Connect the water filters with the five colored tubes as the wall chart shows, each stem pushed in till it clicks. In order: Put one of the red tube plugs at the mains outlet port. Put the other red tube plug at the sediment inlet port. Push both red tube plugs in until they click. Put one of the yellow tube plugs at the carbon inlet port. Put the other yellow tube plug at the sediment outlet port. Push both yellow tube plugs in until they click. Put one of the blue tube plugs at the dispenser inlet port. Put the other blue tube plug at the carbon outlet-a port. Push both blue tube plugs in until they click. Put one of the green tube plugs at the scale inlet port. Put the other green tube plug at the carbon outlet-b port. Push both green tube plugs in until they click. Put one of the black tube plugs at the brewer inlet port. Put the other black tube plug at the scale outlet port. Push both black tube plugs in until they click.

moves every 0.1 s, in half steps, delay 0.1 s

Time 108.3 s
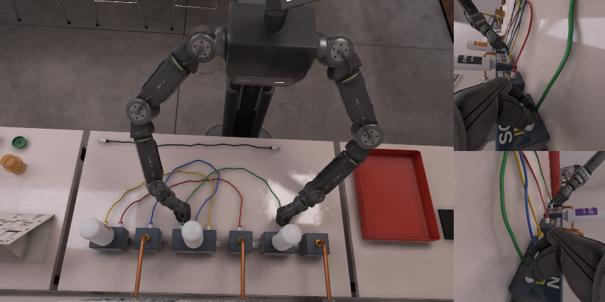C567 R475838312501579439600500501000t513530604i514547605m506537562r492533556l482533550e442753391 L578837311501580440600500501000t515470605i514455606m505463561r492466555l482467549e636749376

R503498475t500503499i501496499
R501498473t500513495i503487495m500500498r500500498l500500499
R500498475t500523490i504479490m500500497l500500498
Rt499521491i502481491
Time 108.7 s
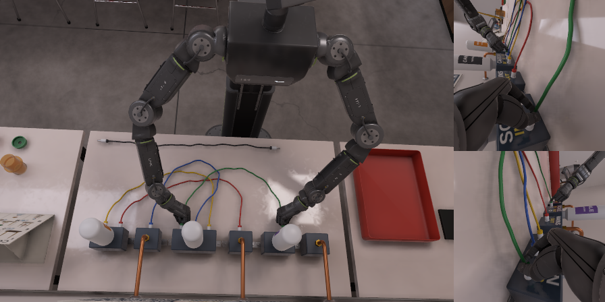C567 R475838310501579439600500501000t517530604i516544604m506537560r492534554l482533549e444753389 L578837312501580440600500501000t514471605i514455606m505463561r492466555l482467549e636749376

R500498486t499521491m500500497r500500498l501500498
R499498499i502482491r500500498l501500498
R500498508t499518493i502484493m500500497r500500498
R500498511t499516494i502486494r500500498l500500498
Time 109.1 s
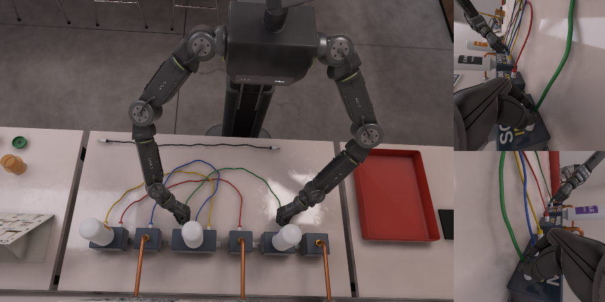C567 R475838311501579439600500501000t515530604i514544604m506537557r492533552l483533546e443753390 L578837312501580440600500501000t514471605i514455606m505463561r492466555l482467549e636749376

R500498511t499514495i502489495m500500497r500500498
Rt498510497i501493497r500500498l500500498
Rt498506498i501496499m500500498r500501498l500501498
Rt498501500i500500501m499500500r500501499l500501500
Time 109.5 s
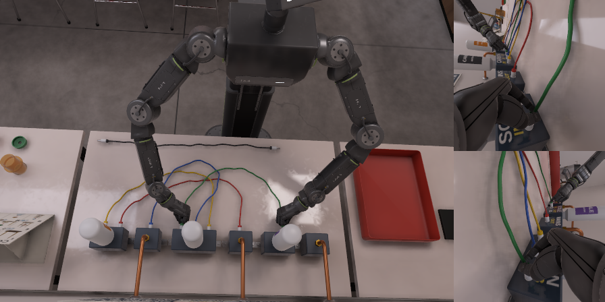C567 R475838311501579438600500501000t514530604i514545605m506537554r492534549l482533544e442753391 L578837311501580440600500501000t514471605i514455606m505463561r492466555l482467549e636749376

Rm500500503r500501501l500500502
Rt499503500i500499500m500500504r500500503l500500503
Ri500498499m500500504r500500503
Rm500500503r500500503l500500502 L501498493
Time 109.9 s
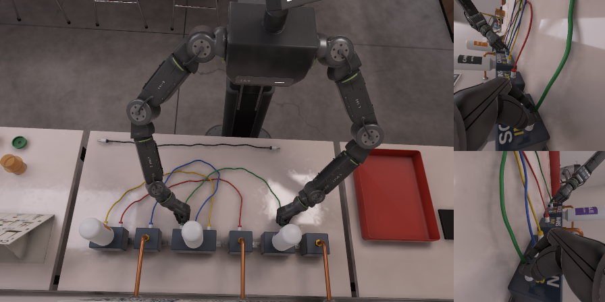C567 R475838312501579439600500501000t512529605i514546606m505537558r492534552l482534547e442753391 L578837311501580440600500501000t514471605i514455606m505463561r492466555l482467549e636749376

L501498487
Rm500500502l500499502 L501498482
Rr500500501 L501498479
L501500476
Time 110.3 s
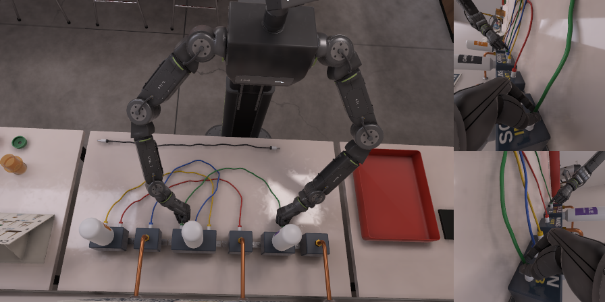C567 R475837312501579438600500501000t512529605i514546606m505537560r492534553l482533549e442753391 L578837311500580440600500501000t515471605i514456605m505463561r492466555l482467549e635749375

L504500473
L503500475
L504500476
L504500476
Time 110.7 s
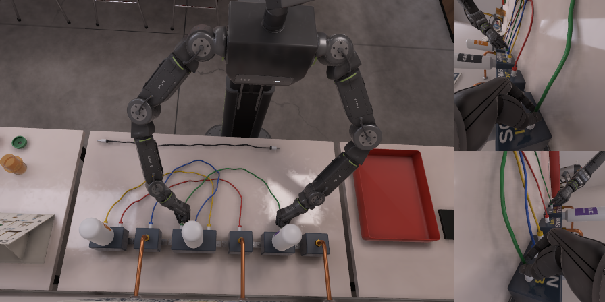C567 R475837312501579438600500501000t512529605i514546606m505537561r492534554l482533549e442753391 L577837310500580440600500501000t516471605i515456605m505463561r492466555l482467549e634749374

L505500474
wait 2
Rm500500501
L504502479
L504502487
L504500496
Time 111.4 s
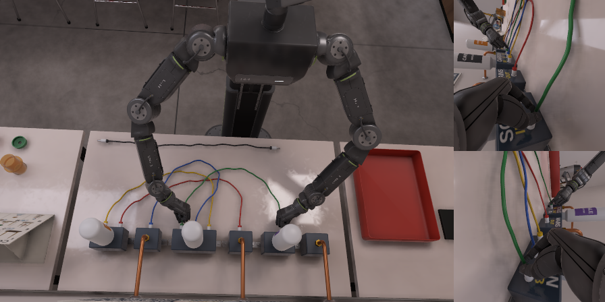C567 R475837312501579438600500501000t512529605i514546606m505537561r492534554l482533549e442753391 L577837310500580440600500501000t517471605i515456605m505463561r492466555l482467549e634749374

L506500503
L504500507
L503500508
L503500508
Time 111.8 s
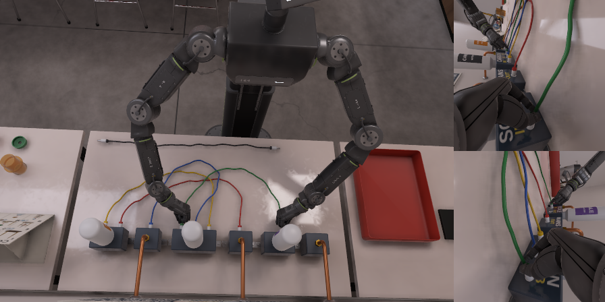C567 R475838312501579439600500501000t512530605i514546605m505537562r492534554l482533549e442753391 L578837310501580440600500501000t515471605i514455606m505463561r492466555l482467549e635749375

hold
hold
L500498506
hold
hold
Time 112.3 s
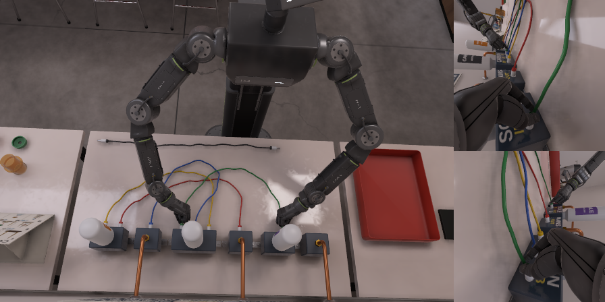C567 R475838312501579439600500501000t512530605i514546605m505537562r492534554l482533549e441753391 L578837311501580440600500501000t513471605i514454606m505463561r492466555l482467549e636749376

R501490504t500502499i500499500r500500501 L500492508t500498500i500502500
R503480508t501498499i500504500 L500482511t500502500i500496500m500500501l501500501
R502464518500502500500t500493499i499510500m500500501l501500501 L500468517t500507500i499490500r500500501
R500450534500506500500t500491500i499512500r500500501 L500458525500494500500t500509500i499488499m500500501l500500501
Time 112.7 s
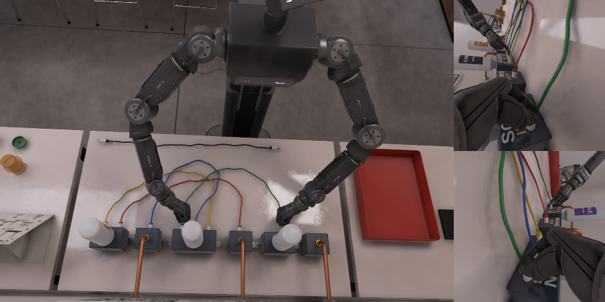C567 R475835313500579439600500501003t513528604i513549605m505537562r492534555l482533549e439750393 L578835312501580440600500501003t512473605i513451607m505463562r492466555l482467549e638748377

R489444560500520500500 L498452542500482500500m500500501
R477446581500532500500 L497452561500470500500
R452462590499540499500 L497458572499462501500
R429480590499544499500 L497470581497458500500
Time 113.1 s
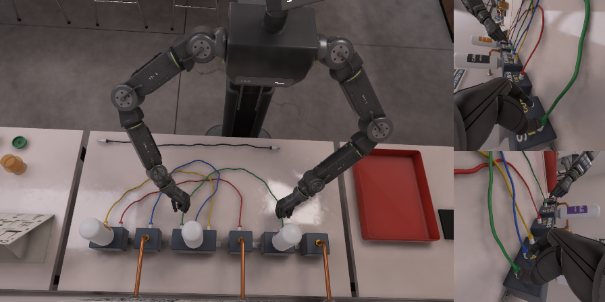C567 R471826325490579439599500484015t512520605i513558606m505537563r492534555l483533550e427741403 L577827321510580441599500516015t512480605i513441605m505463562r492466555l482467550e646751388

R412494587500544500500 L497484583497456500500
R405500586500544500500 L495494585499456499500
R401502585500544500500 L494500586499454499500
R399502583499544501500 L493502588499454499500e478546582
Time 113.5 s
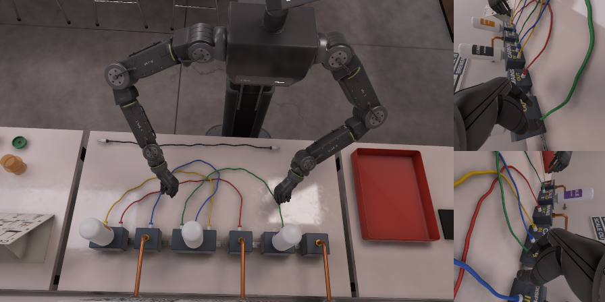C567 R455825340475579444591499459015t512520605i513558606m505537563r492534555l483533550e422739423 L577825336525580445591499541015t512480605i513441605m505463563r492466555l482467550e646760405

R398502585500546503500 L493502591497454500500
R398502588500546503500 L493500591497454500500
R396502586500546503500 L493500591499454499500
R395502588500546503500 L493502591499454499500
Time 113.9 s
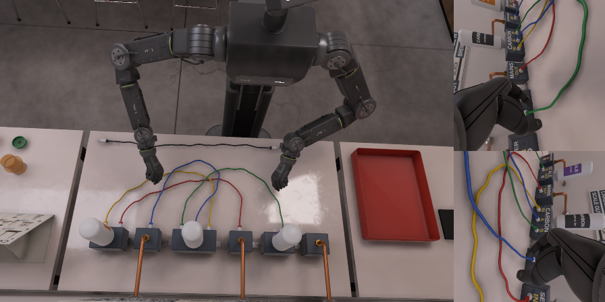C567 R437825355462579453577499436015t512520605i513558606m505537563r492534555l483533550e425739442 L576825352539580454577500564015t512480605i513441605m505463563r492466555l482467550e641767419

R395502588500546503500 L493502591499456499500
R396502589500546503500 L493502591499456499500
R398502588500546503500 L491502589500456500500e438526598
R398502588500546503500 L493502588500454500500e425520614
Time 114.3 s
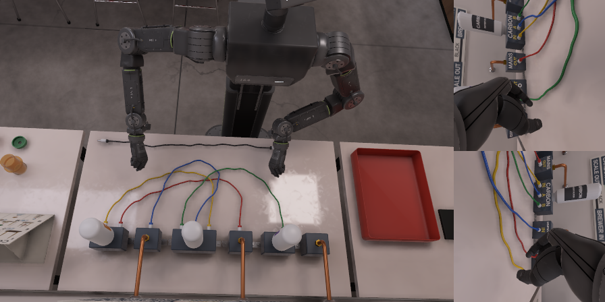C567 R419825370450579465557499418015t512520605i513558606m505537563r492534555l483533550e430739457 L575825368550579465557500582015t512480605i513441605m505463563r492466555l482467550e633772433

R398502588500548503500 L494502589501454499500e414510626
R398502588500548503500 L494502589500456497500e408498623
R398504588500546503500 L494506589500456497500e405486620
R399504586501546501500 L494508586500456497500e402476612
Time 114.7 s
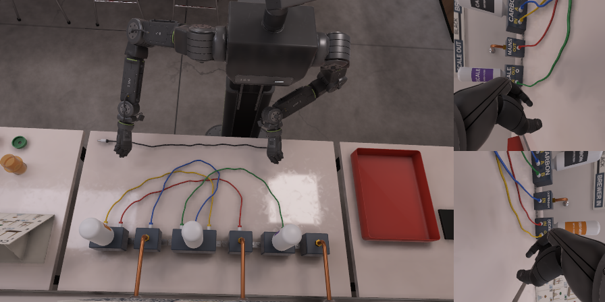C567 R400826385442579480532499405015t512520605i513558606m505537563r492534555l483533550e436740466 L574826384557580480533500595015t512480605i513441605m505463563r492466555l482467550e618773455

R403512585501546501500 L494516584499456499500e399470597
R408520580501546501500 L495526576499458499500e402468580
R426528565501538501500 L497530561501464499500
R447530549501528501500 L496526544501474499500e458492520
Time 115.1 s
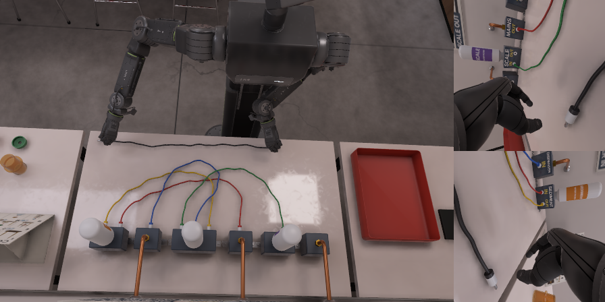C567 R384829398439579495507500400015t512520605i513558606m505537563r492534555l483533550e440743468 L573829398561579495507500600015t512480605i513441605m505463563r492466555l482467550e602768469

R471522527501518501500 L499518524501484499500e484500502
hold
L501502501500498500500
hold
